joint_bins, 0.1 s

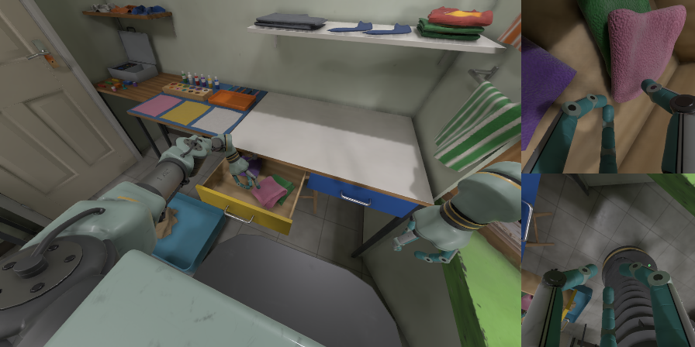R joints 103 57 -109 127 -118 94 40, 393 -265 860, 0 0 -100, -100 1 0, 37, tips 0 -26 147, 24 13 147, -23 14 147. L joints 70 27 -117 28 -57 85 -146, 564 276 647, -14 -52 -84, -22 -82 54, 39, tips 0 61 147, 9 -5 147, -9 -5 147. Torso joints 288. Base. Head 22 48. Camera 99 29 1321, 62 25 -75, 37 -93 0

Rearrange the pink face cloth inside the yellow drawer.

128 128 128 128 128 128 128 67 128 128 128 128 128 128 128 128 128 128 130 129 132 130 123 134 69 128 128 128 128 128 128 128 128 128 128 128 128 128 128 128
